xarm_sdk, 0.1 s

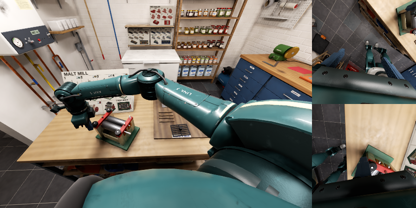R 520 74 133, 0 6 -100, 98 -20 -1, 0. L 298 272 367, 0 0 -100, 0 -100 0, 110. Base. Head -32 43. Camera 100 -43 565, 62 -39 -68, -53 -85 0
right.set_servo_cartesian([520.0, 74.3, 133.4, -179.4, -3.1, 78.6])
right.set_gripper_position(0)
left.set_servo_cartesian([298.5, 272.2, 367.1, -180.0, 0.2, 0.1])
left.set_gripper_position(850)
base.move(0.0, 0.0, 0.0)
head.move(-31.9, 42.9)

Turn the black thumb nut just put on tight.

right.set_servo_cartesian([521.7, 72.1, 144.9, -179.8, -2.8, 81.1])
right.set_gripper_position(309)
left.set_servo_cartesian([297.9, 271.4, 367.7, -179.9, 0.2, 0.1])
base.move(0.0, -0.1, 0.0)
head.move(-31.7, 42.9)
